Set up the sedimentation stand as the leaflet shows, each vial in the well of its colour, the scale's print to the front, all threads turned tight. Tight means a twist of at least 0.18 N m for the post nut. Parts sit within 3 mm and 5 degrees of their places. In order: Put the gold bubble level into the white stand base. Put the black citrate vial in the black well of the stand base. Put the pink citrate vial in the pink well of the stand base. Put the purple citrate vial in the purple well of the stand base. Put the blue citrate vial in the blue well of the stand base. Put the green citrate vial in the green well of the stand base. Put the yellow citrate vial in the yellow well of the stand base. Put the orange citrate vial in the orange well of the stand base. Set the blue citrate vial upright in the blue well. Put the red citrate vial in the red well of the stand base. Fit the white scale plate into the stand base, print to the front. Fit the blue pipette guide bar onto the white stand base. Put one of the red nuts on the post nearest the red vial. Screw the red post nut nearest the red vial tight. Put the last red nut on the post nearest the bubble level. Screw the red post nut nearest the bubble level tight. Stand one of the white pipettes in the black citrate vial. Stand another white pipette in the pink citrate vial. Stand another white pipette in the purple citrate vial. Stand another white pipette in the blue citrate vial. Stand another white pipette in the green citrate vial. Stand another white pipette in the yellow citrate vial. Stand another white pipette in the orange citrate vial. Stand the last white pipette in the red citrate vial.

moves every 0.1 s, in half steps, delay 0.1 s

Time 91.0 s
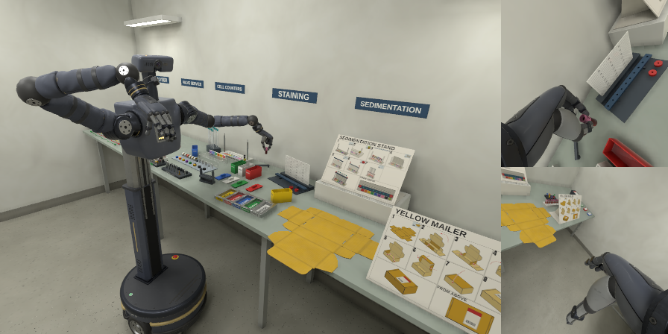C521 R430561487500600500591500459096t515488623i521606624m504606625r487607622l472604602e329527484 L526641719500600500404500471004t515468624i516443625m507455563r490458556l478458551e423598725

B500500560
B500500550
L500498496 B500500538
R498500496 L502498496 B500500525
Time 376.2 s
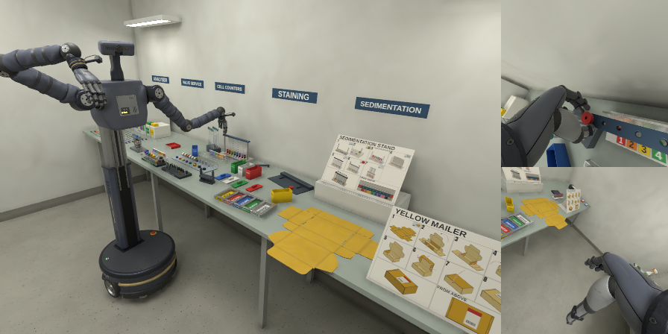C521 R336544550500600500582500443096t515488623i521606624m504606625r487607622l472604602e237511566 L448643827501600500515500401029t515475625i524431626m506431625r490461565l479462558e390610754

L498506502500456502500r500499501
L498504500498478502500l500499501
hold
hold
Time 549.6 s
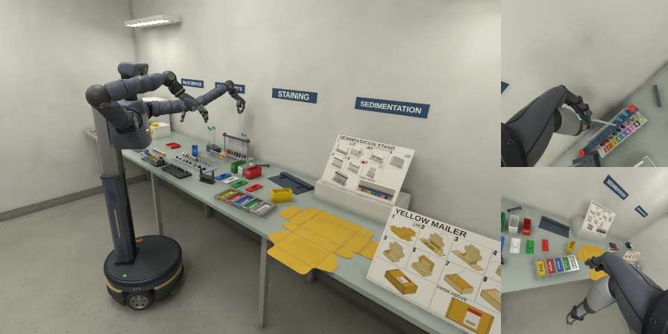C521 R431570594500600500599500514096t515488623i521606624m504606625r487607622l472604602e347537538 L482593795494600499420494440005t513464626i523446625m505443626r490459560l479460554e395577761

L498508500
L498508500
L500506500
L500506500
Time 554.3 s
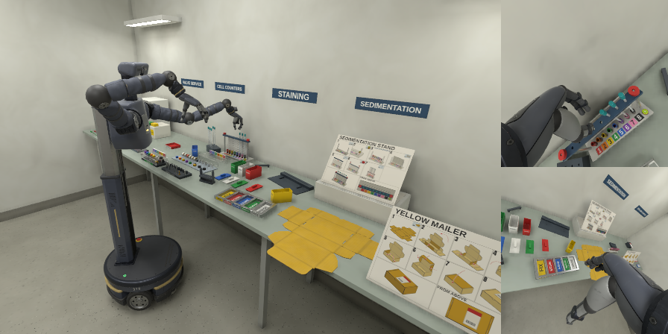C521 R431570594500600500599500514096t515488623i521606624m504606625r487607622l472604602e347537538 L473626803495600499421496438022t515472624i524435625m506434626r491460566l478461559e382605772

L419492561500496498500
L417496557500496498500
L414502553500494498500
L414506553502494498500
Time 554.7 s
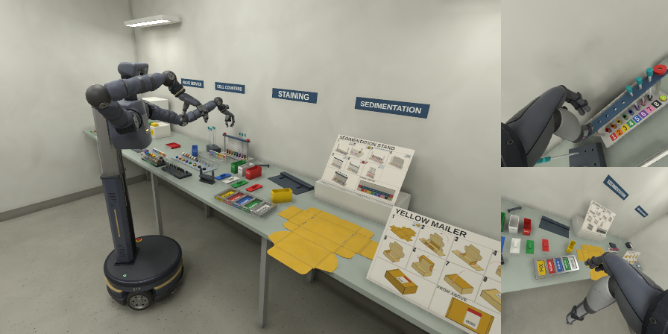C521 R431570594500600500599500514096t515488623i521606624m504606625r487607622l472604602e347537538 L455625815497600499424497436022t515472624i524435625m506434626r491460566l478461559e367611783

L412510552500494498500
L412510552500496498500
L412510550500496498500
L414510549500496498500
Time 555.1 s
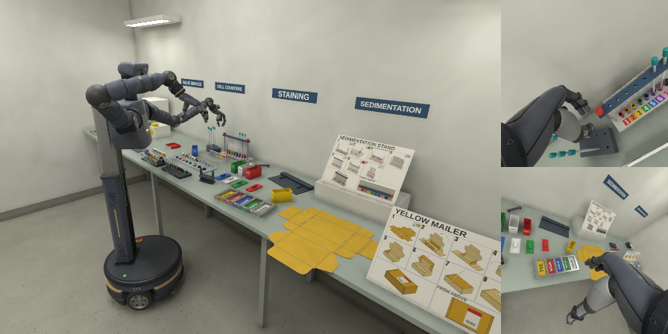C521 R431570594500600500599500514096t515488623i521606624m504606625r487607622l472604602e347537538 L436627826499600500426499433022t515472624i524435625m506434626r491460566l478461559e349614790

L416510547
L427508542500498500500
L447508533e447492513
L467508519
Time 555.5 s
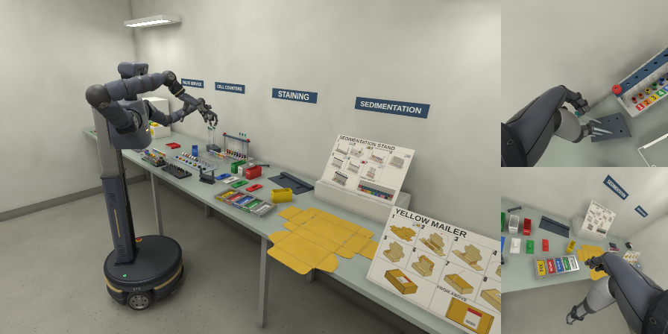C521 R431570594500600500599500514096t515488623i521606624m504606625r487607622l472604602e347537538 L421629835500600500427500432022t515472624i524435625m506434626r491460566l478461559e334614794

L485506509
hold
hold
hold
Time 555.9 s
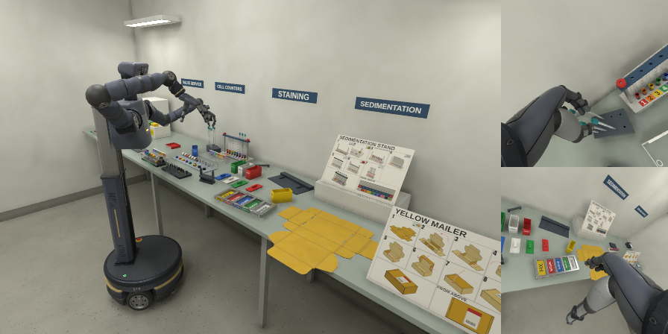C521 R431570594500600500599500514096t515488623i521606624m504606625r487607622l472604602e347537538 L419630836500600500427500432022t515472624i524435625m506434626r491460566l478461559e332614794

hold
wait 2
L500510498
L500522498
L500530500
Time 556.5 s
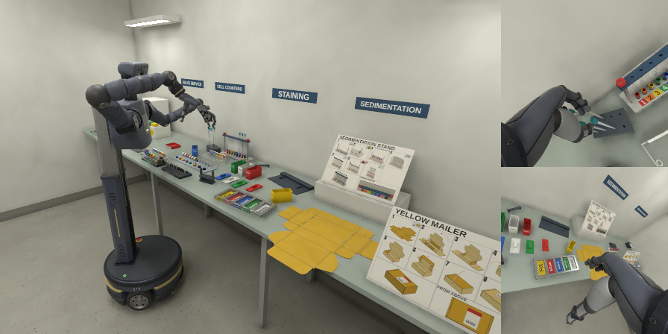C521 R431570594500600500599500514096t515488623i521606624m504606625r487607622l472604602e347537538 L419632836500600500427500432022t515472624i524435625m506434626r491460566l478461559e331615794

L502532500
L500528500
L500522500
L500512500
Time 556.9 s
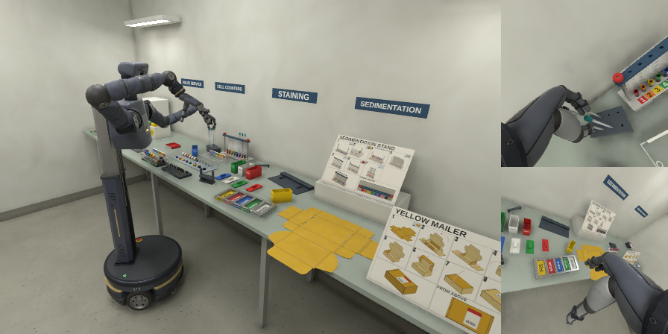C521 R431570594500600500599500514096t515488623i521606624m504606625r487607622l472604602e347537538 L419638836500600500427500432022t515472624i524435625m506434626r491460566l478461559e330617793

hold
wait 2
Lt500495500i500504500m500506499
hold
Li500505500m500506500
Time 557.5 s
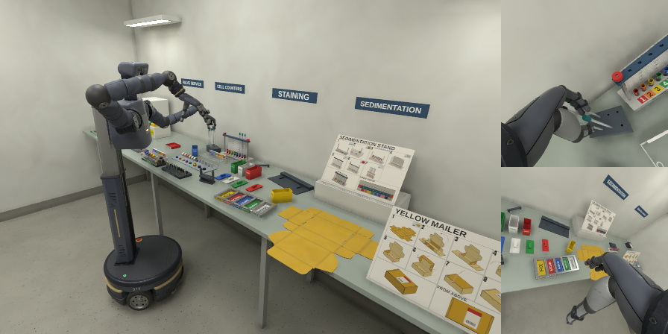C521 R431570594500600500599500514096t515488623i521606624m504606625r487607622l472604602e347537538 L419639836500600500427500432017t515470624i524437625m506438625r491460566l478461559e330617792

Lt500496500i500505500m500505500
Lt500496500i500505500m500505500
Lt500496500i500505500m500505500
Lt500501500i500505500m500501500
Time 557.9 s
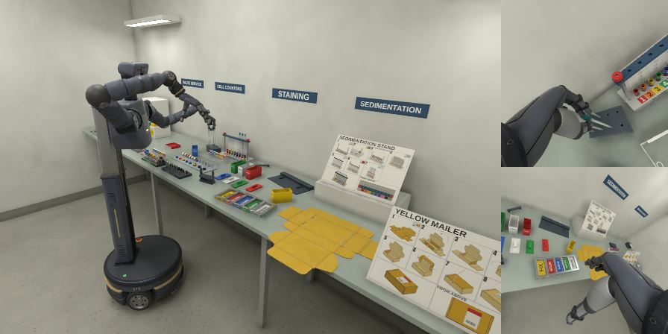C521 R431570594500600500599500514096t515488623i521606624m504606625r487607622l472604602e347537538 L419639836500600500427500432007t515465625i524443625m506443626r491460566l478461559e330617792

Lt500501500i500505500
Lt500496499i500501500m500503499
Lt501491498i499500499m500504499r499500498l501500499
Lt501492498m500503499r500500497l501500497
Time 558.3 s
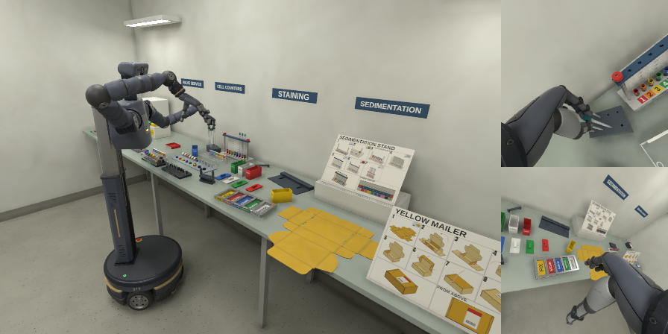C521 R431570594500600500599500514096t515488623i521606624m504606625r487607622l472604602e347537538 L419639836500600500427500432006t515466625i524446626m506445626r491460566l478461559e330617793

Li499501499r500500497
Li500503499m500504498r500500497
Lt500495499r500499498l500499498
hold
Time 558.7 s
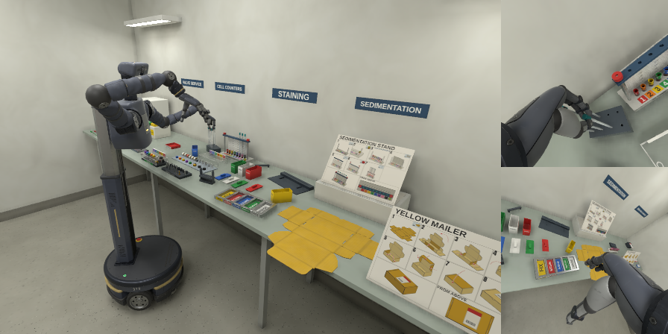C521 R431570594500600500599500514096t515488623i521606624m504606625r487607622l472604602e347537538 L419639836500600500427500432005t516464624i524445625m507445626r490460562l479461556e330617792

hold
hold
hold
Lt499497500i499503499m500501500
Lt498497500
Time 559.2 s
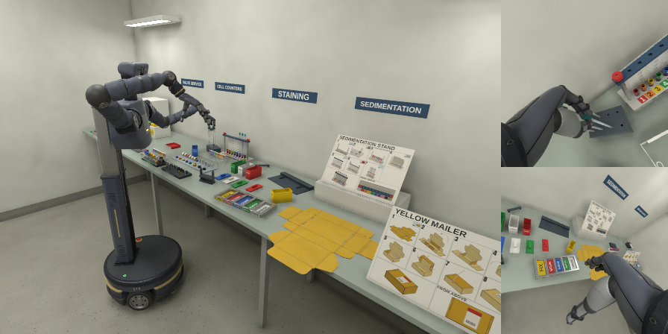C521 R431570594500600500599500514096t515488623i521606624m504606625r487607622l472604602e347537538 L419639836500600500427500432005t515465625i524446625m507445626r490459561l479460555e330617793

hold
Lt499494498i499503499
hold
Lm500501499
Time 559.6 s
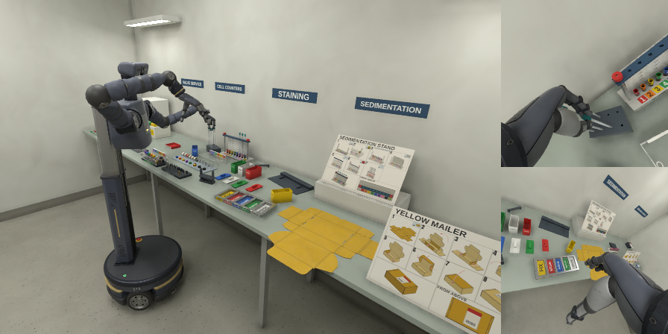C521 R431570594500600500599500514096t515488623i521606624m504606625r487607622l472604602e347537538 L419639836500600500427500432005t514465625i524446625m507444626r490459561l479460555e330617793

hold
hold
hold
L500486500
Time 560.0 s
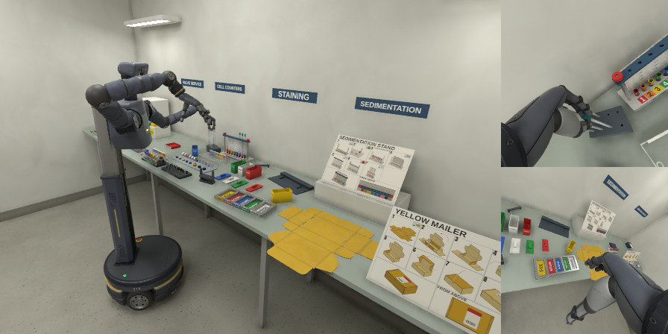C521 R431570594500600500599500514096t515488623i521606624m504606625r487607622l472604602e347537538 L419639836500600500427500432005t513464625i524446625m507443626r490459561l479460555e330617793

L500470500
L500454500
L500446498
L500446500
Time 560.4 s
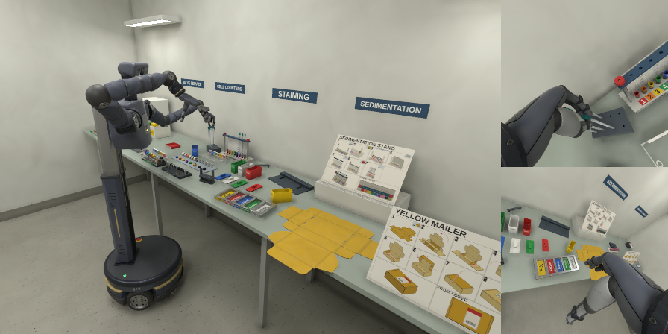C521 R431570594500600500599500514096t515488623i521606624m504606625r487607622l472604602e347537538 L419630836500600500427500432005t513464625i524446625m507443626r490459561l479460555e332614794

L500456500
L500474500
L500488500
hold
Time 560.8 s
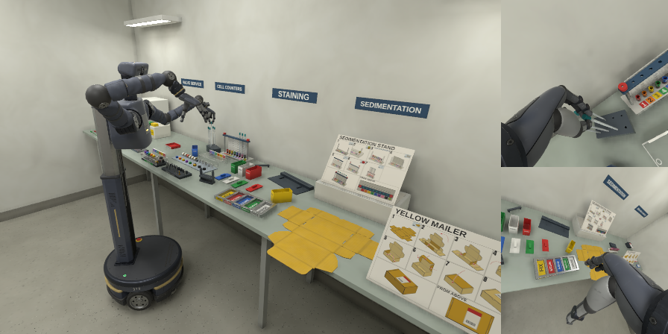C521 R431570594500600500599500514096t515488623i521606624m504606625r487607622l472604602e347537538 L419624836500600500427500432005t513464625i524446625m507443626r490459561l479460555e333611795

hold
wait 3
L509490493
L521476484
L539460467
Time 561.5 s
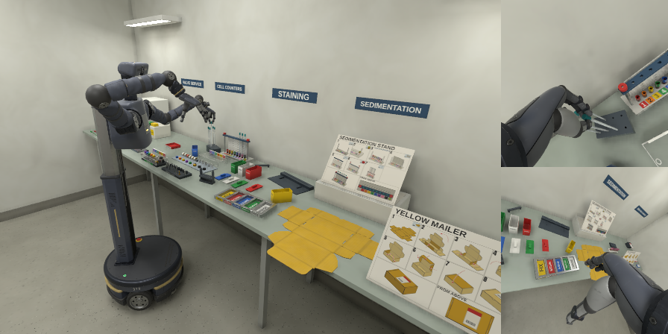C521 R431570594500600500599500514096t515488623i521606624m504606625r487607622l472604602e347537538 L420622835500600500427500432005t513464625i524446625m507443626r490459561l479460555e336610795

L554450453
L562440445502502500500
L563436440
L561432439500504500500
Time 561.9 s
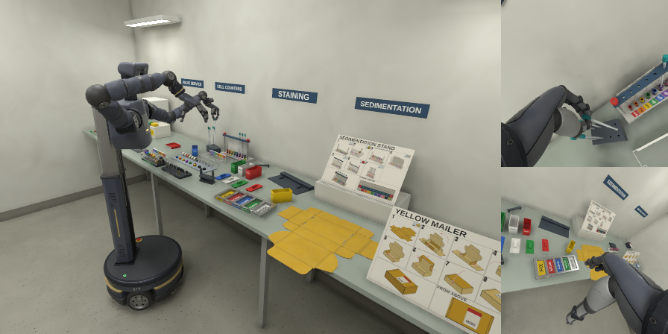C521 R431570594500600500599500514096t515488623i521606624m504606625r487607622l472604602e347537538 L432611825500600501426500432005t513464625i524446625m507443626r490459561l479460555e350606793

L559432439500506500500
L563436442502506498500
L570440444502506498500
L578448447502508500500
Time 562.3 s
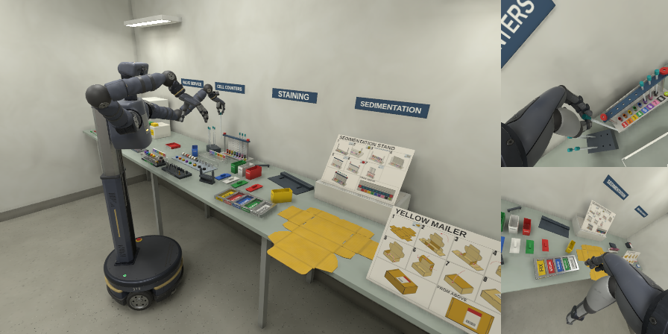C521 R431570594500600500599500514096t515488623i521606624m504606625r487607622l472604602e347537538 L445597813500600501424501435005t513464625i524446625m507443626r490459561l479460555e367599787

L586458451502508500500
L592472454502506498500
L593482460502504498500
L580492469502504498500
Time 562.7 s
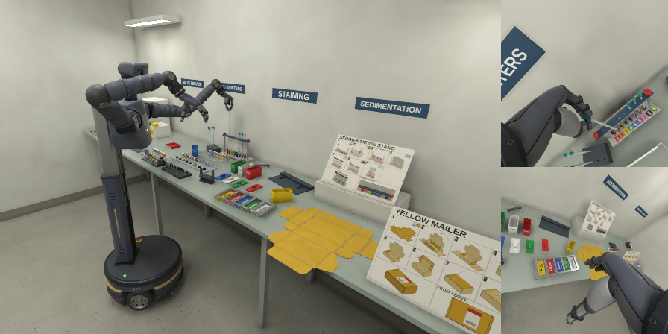C521 R431570594500600500599500514096t515488623i521606624m504606625r487607622l472604602e347537538 L464589802501600502421502439005t513464625i524446625m507443626r490459561l479460555e384589776

L560502479
L535514489
L514518497
L504516502
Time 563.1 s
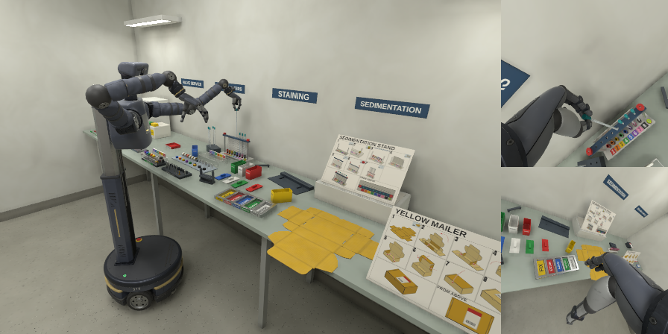C521 R431570593500600500599500514096t515488623i521606624m504606625r487607622l472604602e347537538 L475590798501600503420502440005t513464625i524446625m507443626r490459561l479460555e389585770

hold
hold
hold
hold
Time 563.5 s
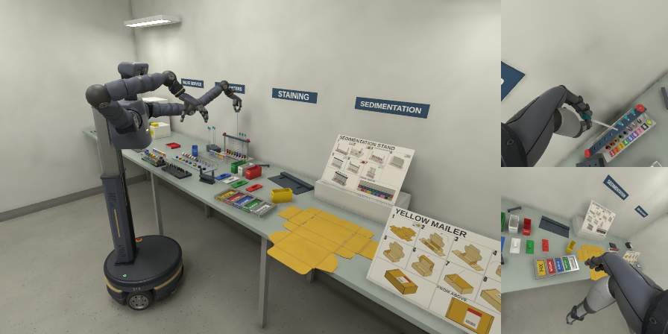C521 R431570594500600500599500514096t515488623i521606624m504606625r487607622l472604602e347537538 L476592799501600503420503440005t513464625i524446625m507443626r490459561l479460555e389586771

L498500500
hold
hold
L500500500
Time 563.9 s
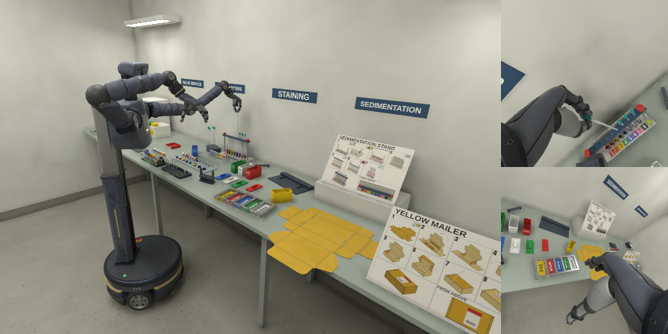C521 R431570594500600500599500514096t515488623i521606624m504606625r487607622l472604602e347537538 L476592799501600503420503440005t513464625i524446625m507443626r490459561l479460555e388586771

hold
L500500500
L501506506
L501512512
L501512510
L502508504
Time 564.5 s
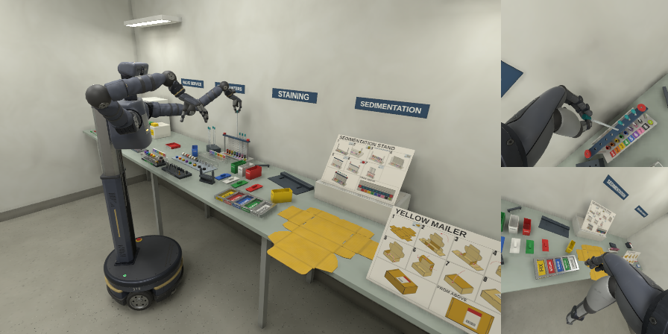C521 R431570594500600500599500514096t515488623i521606624m504606625r487607622l472604602e347537538 L476594800501600503420503440005t513464625i524446625m507443626r490459561l479460555e388587771

L500506500
L500506498
L500508500
L500508500
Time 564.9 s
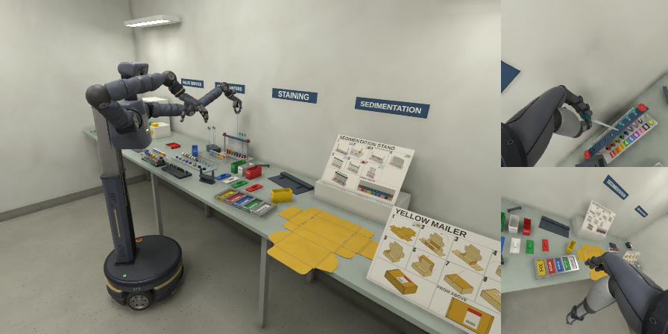C521 R431570594500600500599500514096t515488623i521606624m504606625r487607622l472604602e347537538 L476595800501600503420503440005t513464625i524446625m507443626r490459561l479460555e388588771

hold
hold
hold
L500514500
L500530500
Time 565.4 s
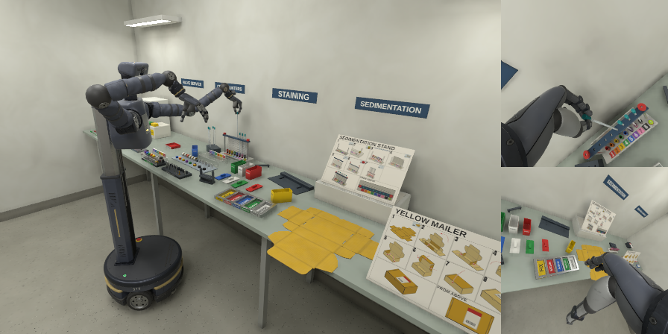C521 R431570594500600500599500514096t515488623i521606624m504606625r487607622l472604602e347537538 L476596800501600503420503440005t513464625i524446625m507443626r490459561l479460555e388589771

L498550500
L498562502
L500570502
L500572500
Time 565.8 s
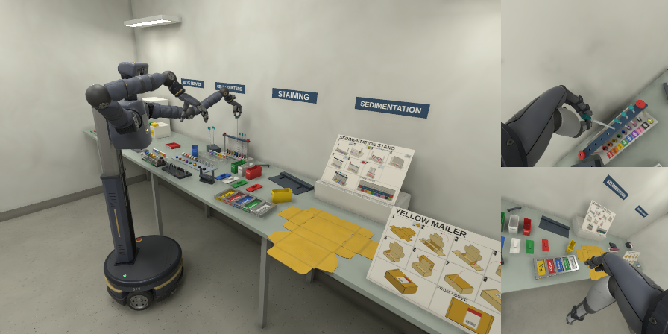C521 R431570594500600500599500514096t515488623i521606624m504606625r487607622l472604602e347537538 L476607800501600503420503440005t513464625i524446625m507443626r490459561l479460555e385597772

L500572500
L500570500
L500562500
L498554500500500498500
